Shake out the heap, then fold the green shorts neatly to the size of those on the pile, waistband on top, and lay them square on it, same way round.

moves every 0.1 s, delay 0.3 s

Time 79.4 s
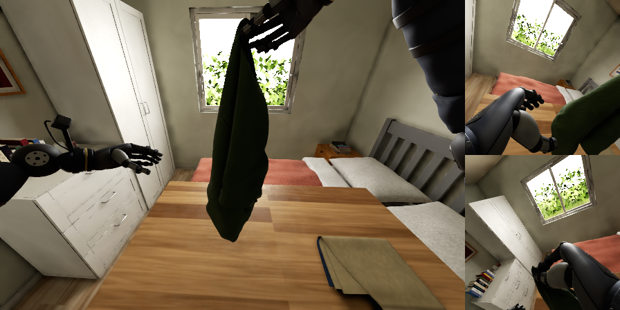C529 R509482354413545519521500598000t516540626i521553626m508552626r488547621l472549609e591523294 L440562351589545504504500400073t515498624i521409626m504409625r487409621l473408608e365565255 E503529

hold
hold
hold
hold
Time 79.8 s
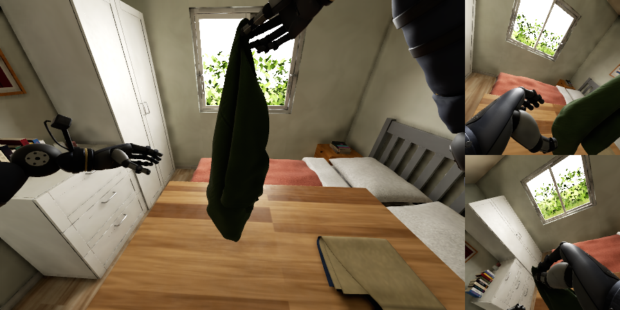C529 R509482354413545519521500598000t516540626i521553626m508552626r488547621l472549609e591523294 L440562351589545504504500400073t515498624i521409626m504409625r487409621l473408608e365565255 E503529

hold
hold
hold
hold
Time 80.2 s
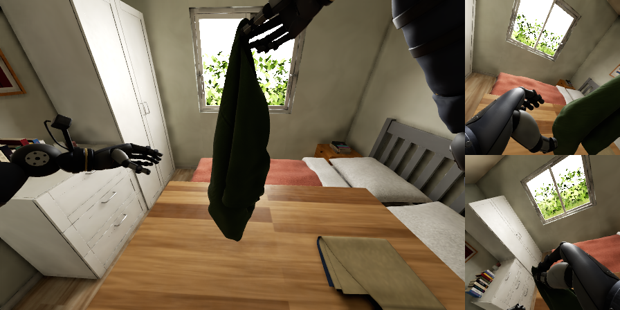C529 R509482354413545519521500598000t516540626i521553626m508552626r488547621l472549609e591523294 L440562351589545504504500400073t515498624i521409626m504409625r487409621l473408608e365565255 E503529

hold
hold
hold
hold
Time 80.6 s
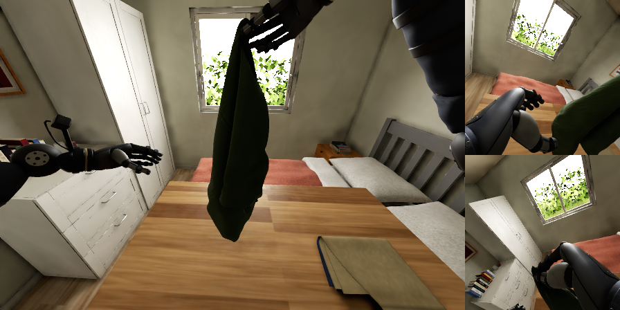C529 R509482354413545519521500598000t516540626i521553626m508552626r488547621l472549609e591523294 L440562351589545504504500400073t515498624i521409626m504409625r487409621l473408608e365565255 E503529

hold
hold
hold
hold
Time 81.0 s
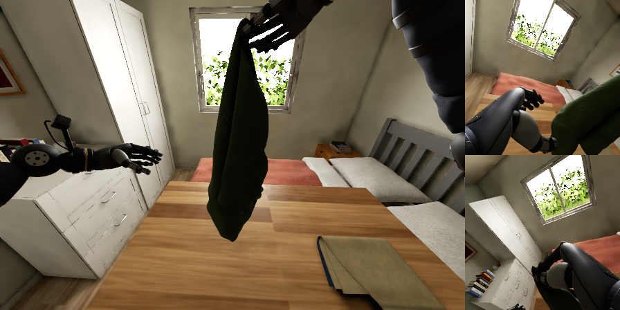C529 R509482354413545519521500598000t516540626i521553626m508552626r488547621l472549609e591523294 L440562351589545504504500400073t515498624i521409626m504409625r487409621l473408608e365565255 E503529

hold
hold
hold
hold
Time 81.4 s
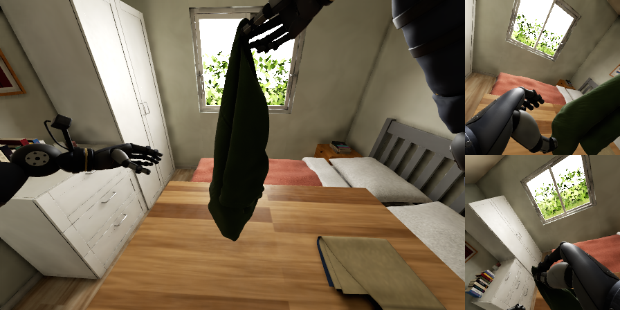C529 R509482354413545519521500598000t516540626i521553626m508552626r488547621l472549609e591523294 L440562351589545504504500400073t515498624i521409626m504409625r487409621l473408608e365565255 E503529

hold
hold
hold
hold
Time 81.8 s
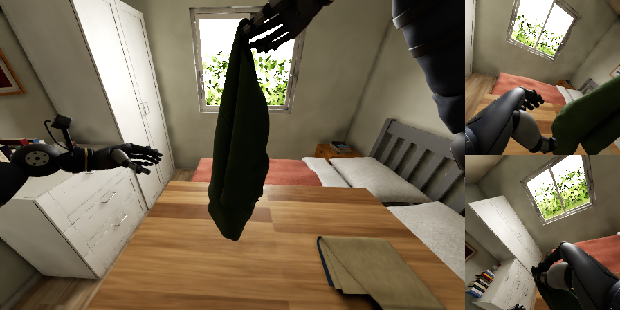C529 R509482354413545519521500598000t516540626i521553626m508552626r488547621l472549609e591523294 L440562351589545504504500400073t515498624i521409626m504409625r487409621l473408608e365565255 E503529

hold
hold
R500500499505497498500
R500500498510494495500
R501500498511492494500
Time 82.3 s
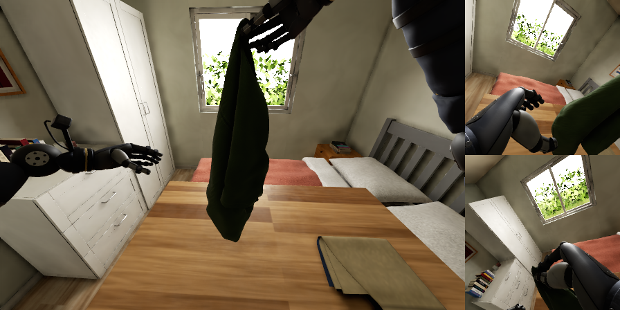C529 R509482354413545519521500598000t516540626i521553626m508552626r488547621l472549609e591523294 L440562351589545504504500400073t515498624i521409626m504409625r487409621l473408608e365565255 E503529

R501499498512492495500
R500500498512493495500
R500499498512493495500
R500499498512492495500
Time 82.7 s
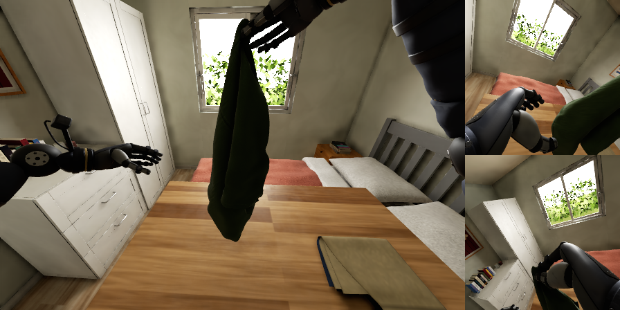C529 R509482353414549517511485598000t516540626i521553626m508552626r488547621l472549609e593525295 L440562351589545504504500400073t515498624i521409626m504409625r487409621l473408608e365565255 E503529

R500500497512492494500e504505500
R500500497512493494500
R500500497512493495500
R500500497511492495500
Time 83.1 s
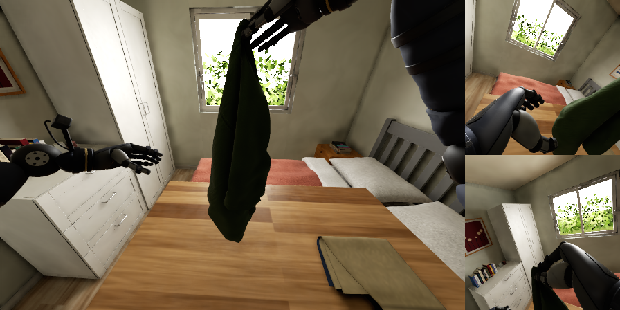C529 R509483353417553517498467594000t516540626i521553626m508552626r488547621l472549609e594528296 L440562351589545504504500400073t515498624i521409626m504409625r487409621l473408608e365565255 E503529

R500500498511492495500
R499499498512493495500
R499500498512493494500
R500500497512492494500
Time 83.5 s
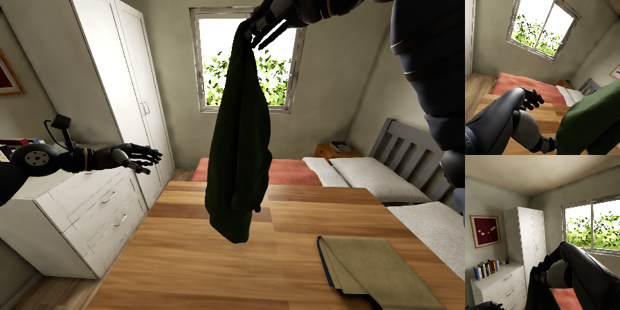C529 R509483352420557517484451586000t516540626i521552626m508552626r488547621l472549609e595531296 L440562351589545504504500400073t515498624i521409626m504409625r487409621l473408608e365565255 E503529

R500499497512492495500
R500500498512493495500
R500500498512493495500
R500500497511492495500
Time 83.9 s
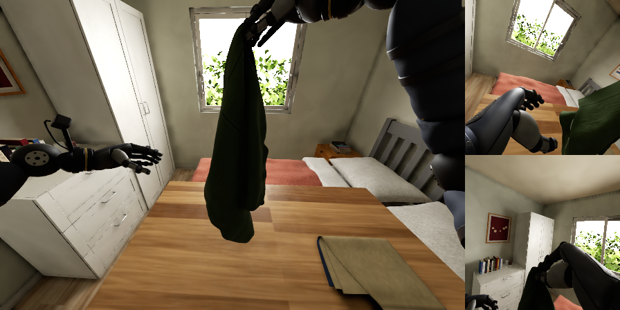C529 R509483351423560519470439573000t516540626i521552626m508552626r488547621l472549609e594534298 L440562351589545504504500400073t515498624i521409626m504409625r487409621l473408608e365565255 E503529

R500500497511492494500
R499500497512493494500
R499499497512493495500
R500500497512492495500
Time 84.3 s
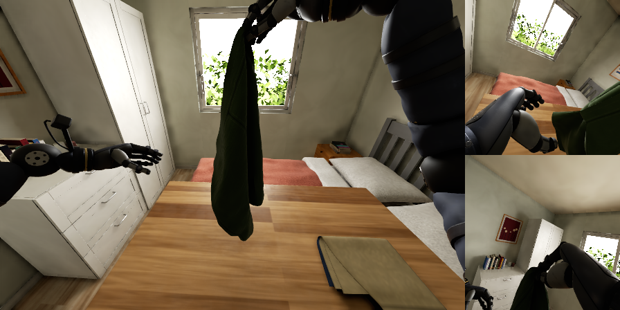C529 R508484350425563521458430557000t516540626i521552626m508552626r488547621l472549609e593536299 L440562351589545504504500400073t515498624i521409626m504409625r487409621l473408608e365565255 E503529

R500500497512492494500
R500500498512493494500
R500500497511493495500
R500500498506496497500
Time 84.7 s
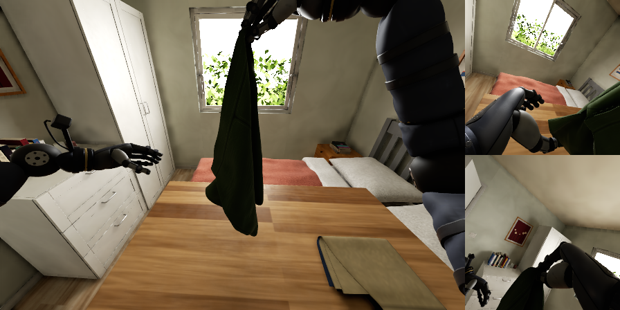C529 R508484350428565525446425538000t516540626i521552626m508552626r488547621l472549609e591537301 L440562351589545504504500400073t515498624i521409626m504409625r487409621l473408608e365565255 E503529

R500499499502499499500
hold
hold
hold
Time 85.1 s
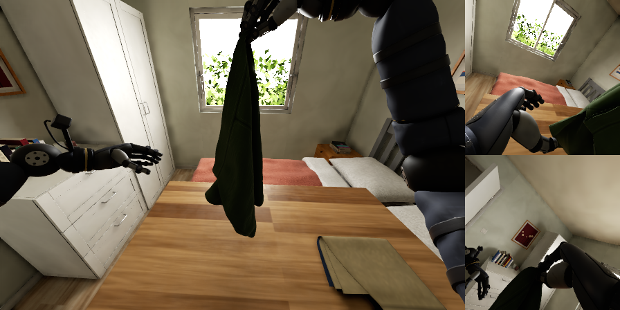C529 R508484349430566528439425525000t516540626i521552626m508552626r488547621l472549609e588538302 L440562351589545504504500400073t515498624i521409626m504409625r487409621l473408608e365565255 E503529

hold
hold
hold
hold
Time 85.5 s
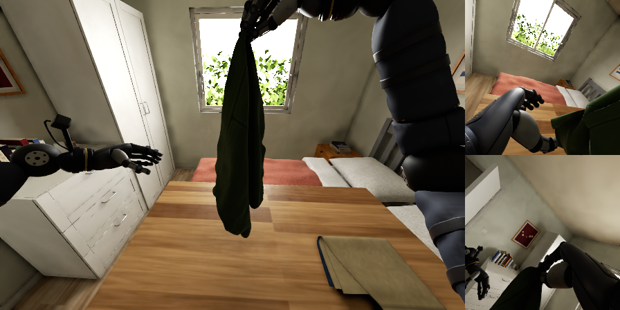C529 R508484349430566528439425525000t516540626i521552626m508552626r488547621l472549609e588538302 L440562351589545504504500400073t515498624i521409626m504409625r487409621l473408608e365565255 E503529

hold
hold
hold
hold
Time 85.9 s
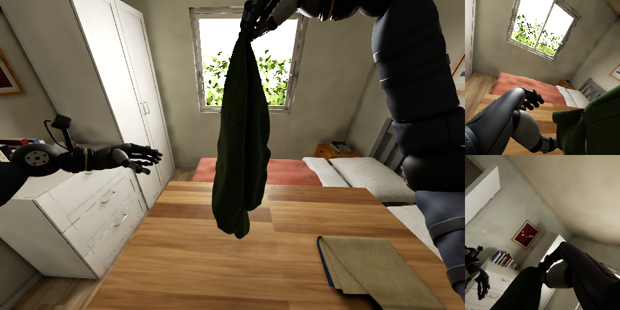C529 R508484349430566528439425525000t516540626i521552626m508552626r488547621l472549609e588538302 L440562351589545504504500400073t515498624i521409626m504409625r487409621l473408608e365565255 E503529

hold
hold
hold
hold
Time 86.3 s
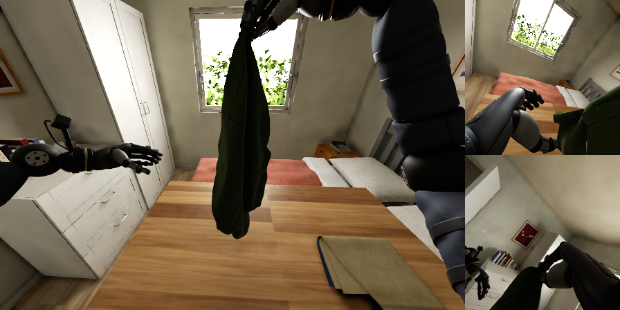C529 R508484349430566528439425525000t516540626i521552626m508552626r488547621l472549609e588538302 L440562351589545504504500400073t515498624i521409626m504409625r487409621l473408608e365565255 E503529

hold
hold
hold
hold
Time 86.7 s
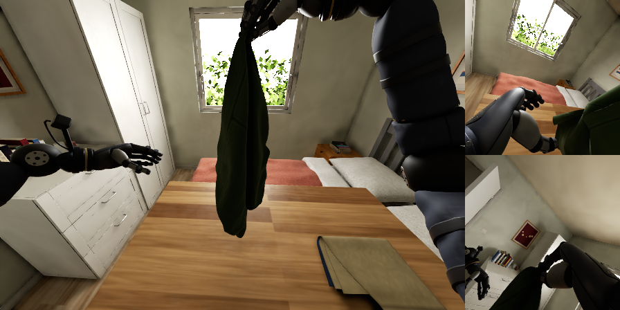C529 R508484349430566528439425525000t516540626i521552626m508552626r488547621l472549609e588538302 L440562351589545504504500400073t515498624i521409626m504409625r487409621l473408608e365565255 E503529

hold
hold
hold
hold
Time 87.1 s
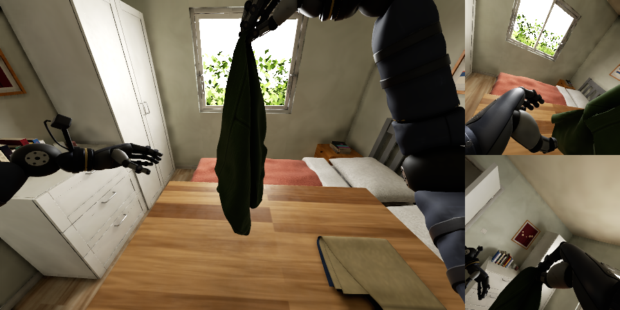C529 R508484349430566528439425525000t516540626i521552626m508552626r488547621l472549609e588538302 L440562351589545504504500400073t515498624i521409626m504409625r487409621l473408608e365565255 E503529

hold
hold
hold
hold
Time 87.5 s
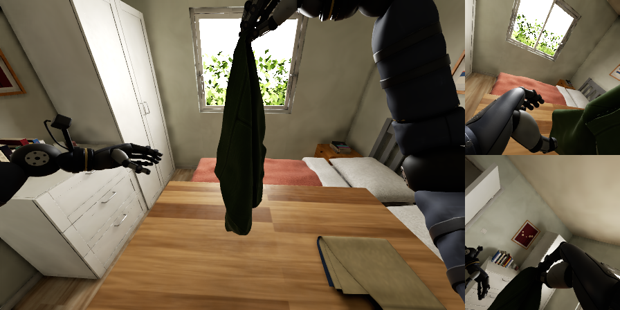C529 R508484349430566528439425525000t516540626i521552626m508552626r488547621l472549609e588538302 L440562351589545504504500400073t515498624i521409626m504409625r487409621l473408608e365565255 E503529

hold
hold
hold
hold
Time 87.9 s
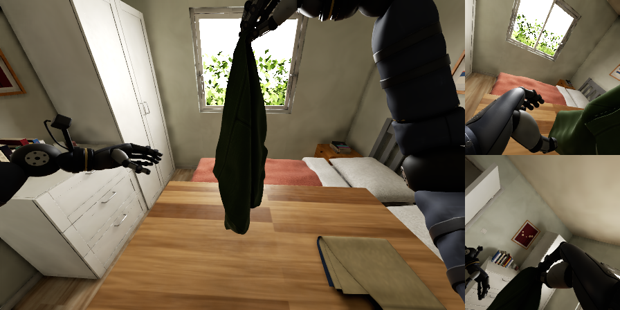C529 R508484349430566528439425525000t516540626i521552626m508552626r488547621l472549609e588538302 L440562351589545504504500400073t515498624i521409626m504409625r487409621l473408608e365565255 E503529

hold
hold
hold
hold
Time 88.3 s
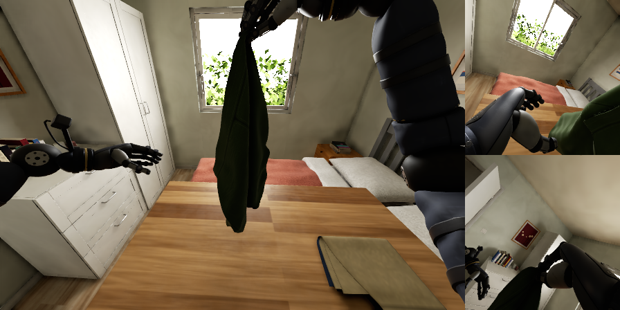C529 R508484349430566528439425525000t516540626i521552626m508552626r488547621l472549609e588538302 L440562351589545504504500400073t515498624i521409626m504409625r487409621l473408608e365565255 E503529

hold
hold
hold
hold
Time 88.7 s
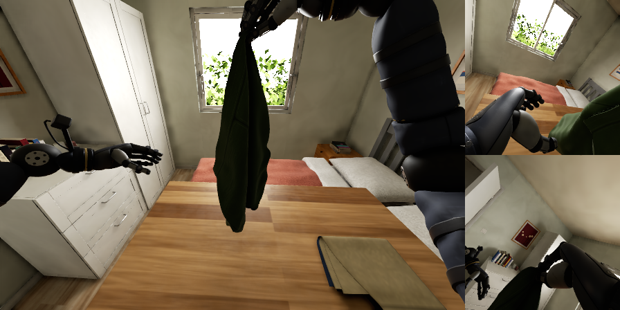C529 R508484349430566528439425525000t516540626i521552626m508552626r488547621l472549609e588538302 L440562351589545504504500400073t515498624i521409626m504409625r487409621l473408608e365565255 E503529

hold
hold
hold
hold
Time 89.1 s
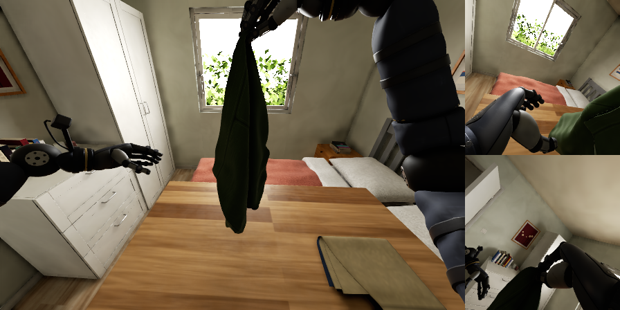C529 R508484349430566528439425525000t516540626i521552626m508552626r488547621l472549609e588538302 L440562351589545504504500400073t515498624i521409626m504409625r487409621l473408608e365565255 E503529

hold
hold
hold
hold
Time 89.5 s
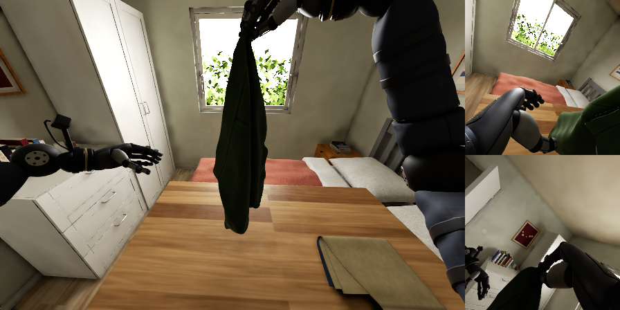C529 R508484349430566528439425525000t516540626i521552626m508552626r488547621l472549609e588538302 L440562351589545504504500400073t515498624i521409626m504409625r487409621l473408608e365565255 E503529

hold
hold
hold
hold
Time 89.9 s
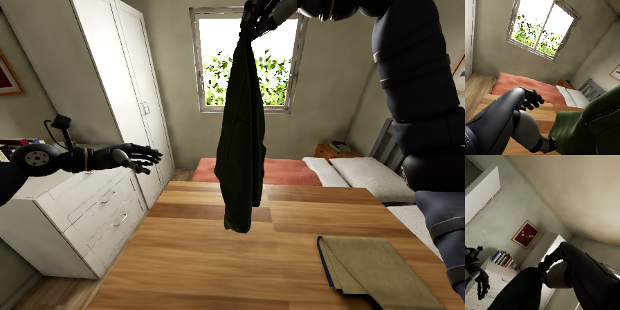C529 R508484349430566528439425525000t516540626i521552626m508552626r488547621l472549609e588538302 L440562351589545504504500400073t515498624i521409626m504409625r487409621l473408608e365565255 E503529

R501499499500497500500 L506500503499505499500t500493500i500505500m500506500r500506500l500505501
R501499500500495500500 L512500507499511497500t500496500i500499500m500503500l500504501e507509523
R500500501500495500500e496498501 L515500510499512496500t500488500i500505500m500503500r500505500l500503500
R500500502500495500500e496497501 L515499510499512496500t500497500i500503500m500503500r500503500
R501499500501494500500e494498502 L515499509498512497500t500496500i500509500m500505500r500505500l499498499
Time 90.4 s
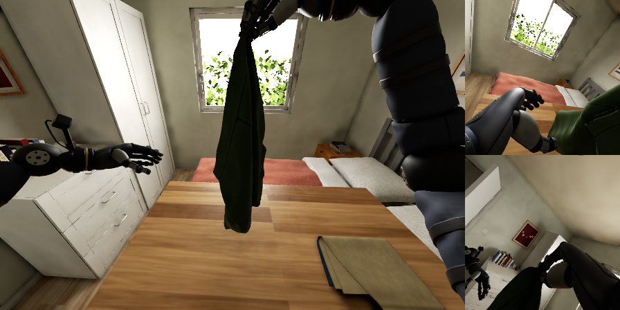C529 R508484349430566527438425524000t516540626i521552626m508552626r488547621l472549609e588538303 L441562351589545501501499400071t515496624i521410626m504411625r487410621l473410609e365566257 E503529

R501499498501494500500 L514499508499512497500t500498500i500504500m500505500l499498499
R500499499500495500500 L514500508499512497500i500504500m500504500l499497498
R500499501500495500500 L514501509499512496500t500488499i500505500m500503500l499500498
R500500500500494500500 L515500510498512496500t501476496i500512499m500506499
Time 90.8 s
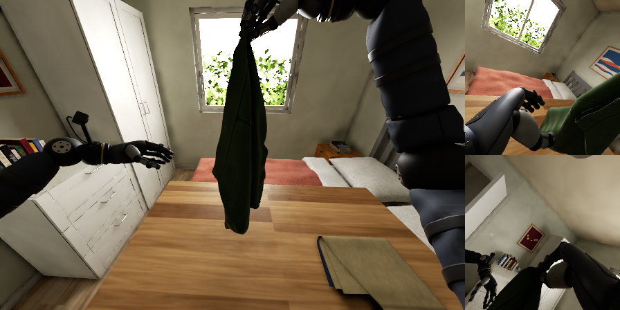C529 R508484349428566521437425518000t516540626i521552626m508552626r488547621l472549609e585537303 L447561354590540483482498402058t515489624i521415626m504416625r487416621l474417611e370570269 E503529

R501500500500494500500 L515499509498512497500t500502500i500500499m500501500l500504499
R501499500500495500500 L515499508499512497500i500496500m500499500l499499499
R501498499500495500500 L515500508499512497500
R500499499500494500500 L515499509499512496500
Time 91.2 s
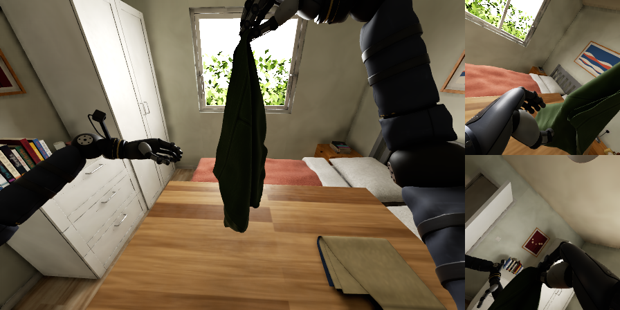C529 R508484349426566515435425513000t516540626i521552626m508552626r488547621l472549609e582536304 L453561358587534465464497407039t515477623i521423626m504421625r487419621l473418610e378575281 E503529

R500500500500494500500 L515500509499512496500l500499500
R500500501500495500500 L516500509499512497500
R501499500500495500500 L516500509498512497500
R501498499500495500500 L516499508498512497500
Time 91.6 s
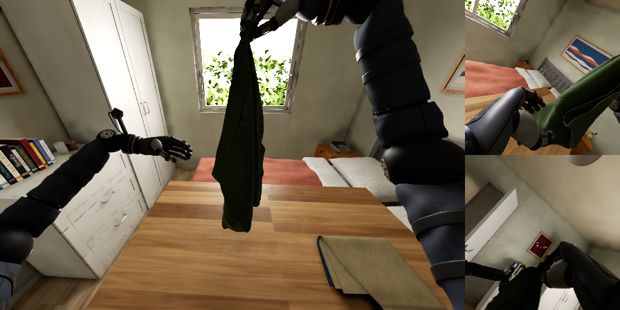C529 R508484349425566509435425508000t516540626i521552626m508552626r488547621l472549609e579535305 L460561361581529449447498415051t515486624i521420625m504420625r487419621l472417609e389576293 E503529

R500499499500495500500 L515500507499511497500
L509500504500507498500
hold
hold
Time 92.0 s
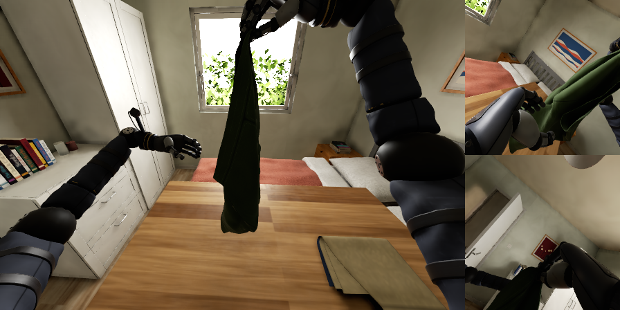C529 R508484349425566503434425503000t516540626i521552626m508552626r488547621l472549609e576533305 L466561365571523434432499426052t515486624i521419626m504420625r487419621l472417609e403575304 E503529

hold
R500499499
hold
hold
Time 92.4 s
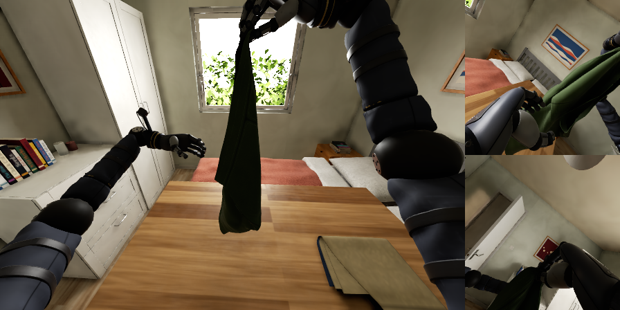C529 R508484349425566501434425501000t516540626i521552626m508552626r488547621l472549609e574532305 L468561366567522429428500431052t515486624i521419626m504420625r487419621l472417609e408573308 E503529

hold
hold
hold
hold
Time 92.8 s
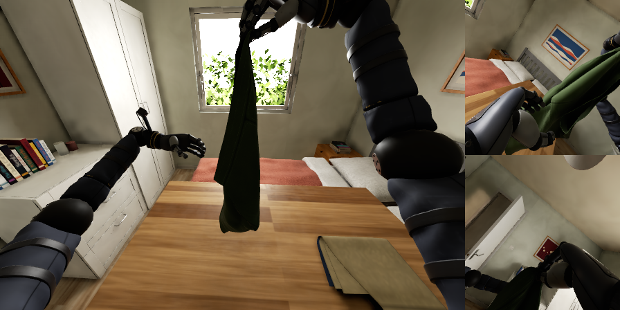C529 R508484349425566501434425501000t516540626i521552626m508552626r488547621l472549609e574532305 L468561366568522430428500431052t515486624i521419626m504420625r487419621l472417609e408573308 E503529

hold
hold
hold
hold
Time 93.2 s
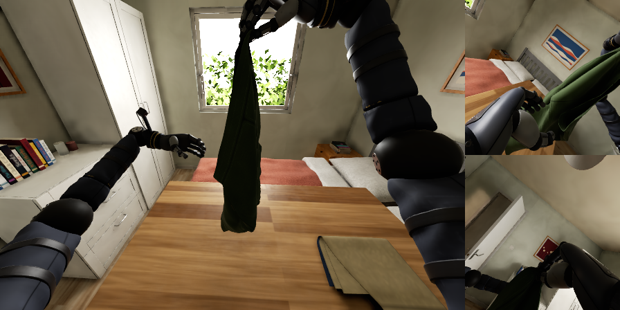C529 R508484349425566501434425501000t516540626i521552626m508552626r488547621l472549609e574532305 L468561366568522430428500431052t515486624i521419626m504420625r487419621l472417609e408573308 E503529

hold
hold
hold
hold
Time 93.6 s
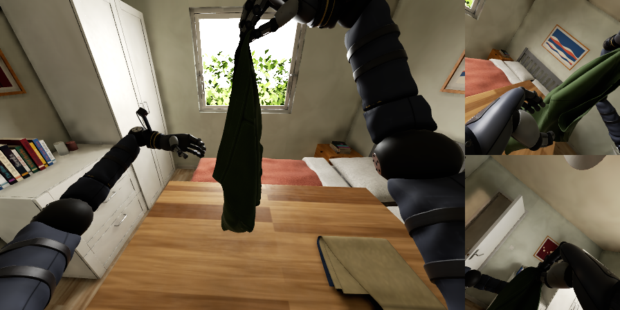C529 R508484349425566501434425501000t516540626i521552626m508552626r488547621l472549609e574532305 L468561366568522430428500431052t515486624i521419626m504420625r487419621l472417609e408573308 E503529

hold
hold
hold
hold
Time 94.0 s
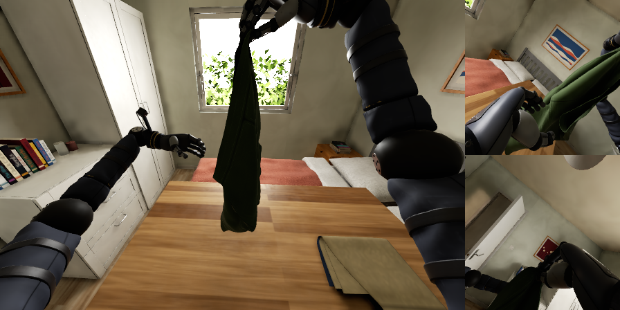C529 R508484349425566501434425501000t516540626i521552626m508552626r488547621l472549609e574532305 L468561366568522430428500431052t515486624i521419626m504420625r487419621l472417609e408573308 E503529

hold
hold
hold
hold
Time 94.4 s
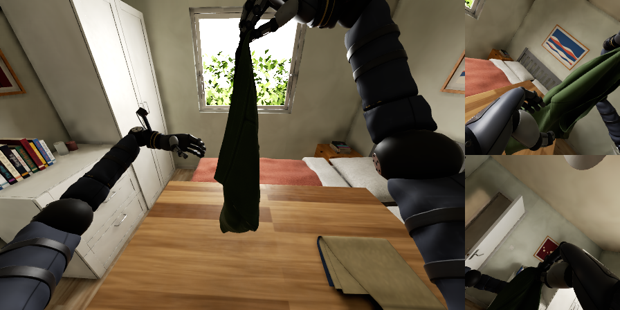C529 R508484349425566501434425501000t516540626i521552626m508552626r488547621l472549609e574532305 L468561366568522430428500431052t515486624i521419626m504420625r487419621l472417609e408573308 E503529

hold
hold
hold
hold
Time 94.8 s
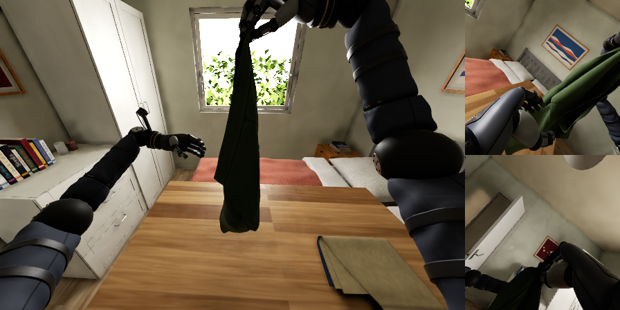C529 R508484349425566501434425501000t516540626i521552626m508552626r488547621l472549609e574532305 L468561366568522430428500431052t515486624i521419626m504420625r487419621l472417609e408573308 E503529

hold
hold
hold
hold
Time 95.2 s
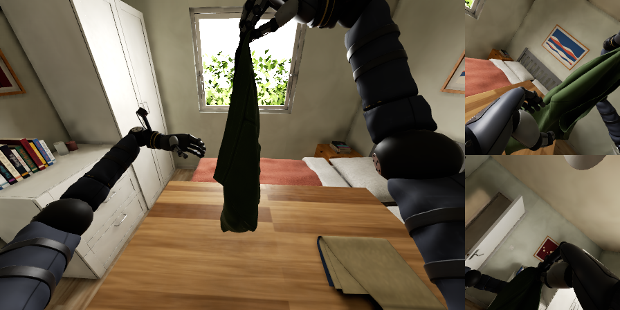C529 R508484349425566501434425501000t516540626i521552626m508552626r488547621l472549609e574532305 L468561366568522430428500431052t515486624i521419626m504420625r487419621l472417609e408573308 E503529

hold
hold
L501500491500495500500t500501500i500499500m500498500r500499500l500499500
L502501483499489499500
L502503479499487498500
